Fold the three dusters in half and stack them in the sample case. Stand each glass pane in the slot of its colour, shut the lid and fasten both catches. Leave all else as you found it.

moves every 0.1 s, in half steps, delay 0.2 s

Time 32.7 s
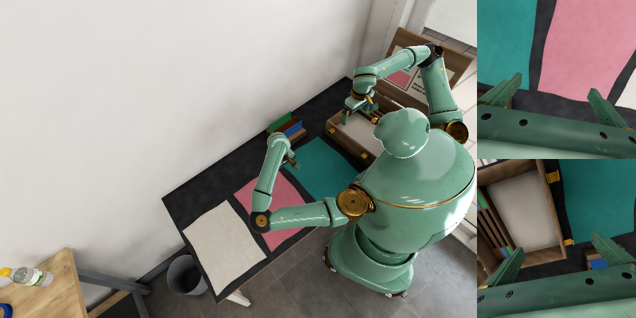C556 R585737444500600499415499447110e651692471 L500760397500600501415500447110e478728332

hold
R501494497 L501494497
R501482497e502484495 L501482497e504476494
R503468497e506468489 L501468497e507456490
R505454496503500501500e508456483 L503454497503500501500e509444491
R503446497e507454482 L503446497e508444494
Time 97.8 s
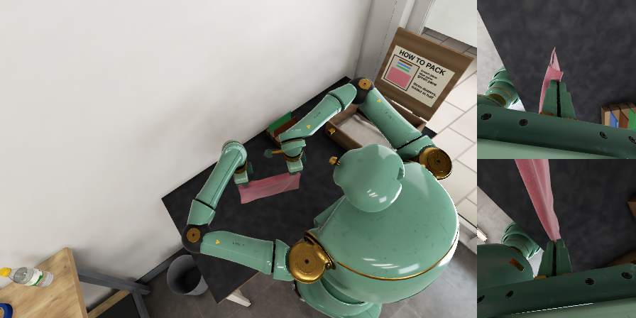C556 R511732379500600499490501600003e572673419 L462732374500600499490501600002e434687309

R504498474500528500500 L503498523501528502500
R503500481500520500500 L503500516501520502500
R501500487500512500500 L501500508500512500500
L502500504
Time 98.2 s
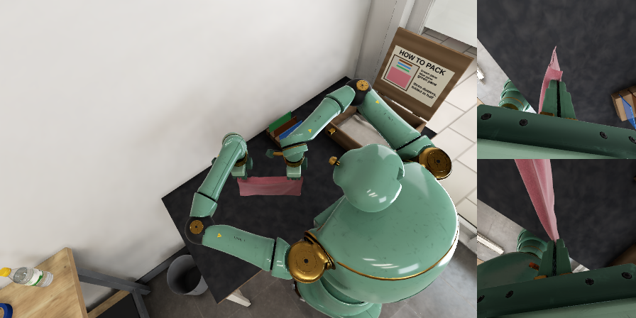C556 R512731373500600500514500599003e569673417 L463731380500600499514501599002e436688315

hold
L500498500
hold
hold
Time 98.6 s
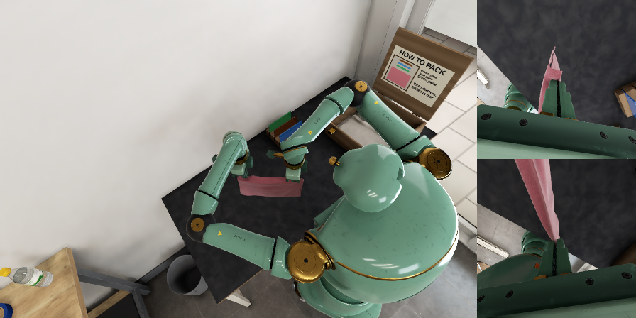C556 R512731372500600500520500598003e568673417 L463731381500600499520501598002e436688317

B500499498
B502496490
B505490479
B508485467
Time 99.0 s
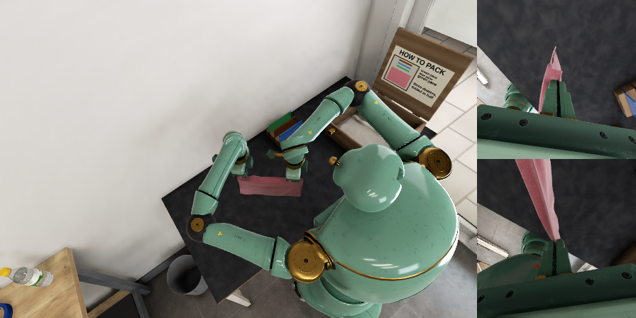C556 R512732372500600500520500598003e569673417 L463731381500600499520501598002e436688317

R506500504 B511480455
B513475445
B514471438
B515468430
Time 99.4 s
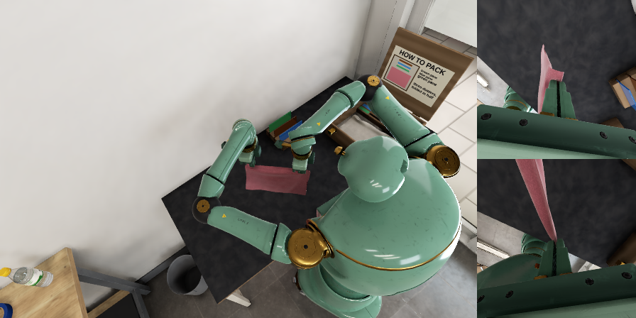C556 R521732382500600500529500596003e582673422 L473731397500600499529501596002e441688335

B516465424
B516464422
B517464421
B517463420
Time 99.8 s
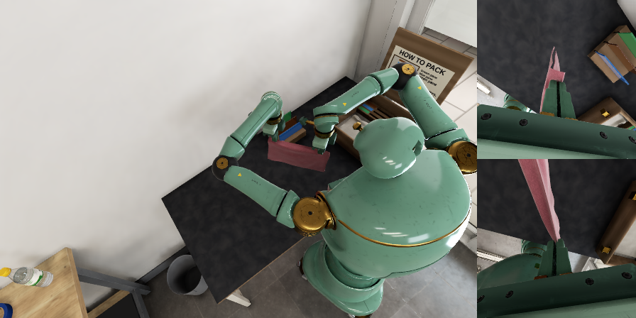C556 R545732403500600500547500588003e613673429 L501731426500600499547501588002e457688372

B517464422
B516466426
B515469432
B513472440
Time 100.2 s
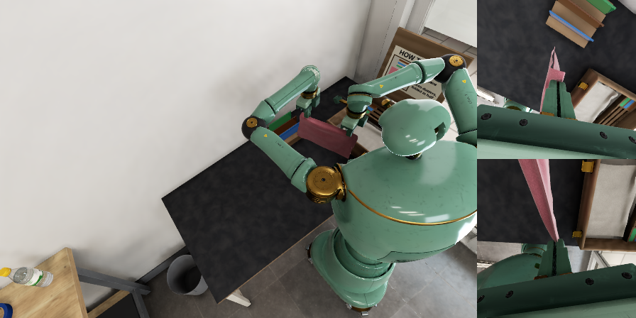C556 R577732419499600500566501575003e649673430 L539731452499600499566501575002e484688410

B511476449
B509482459
B507487470
B505492482
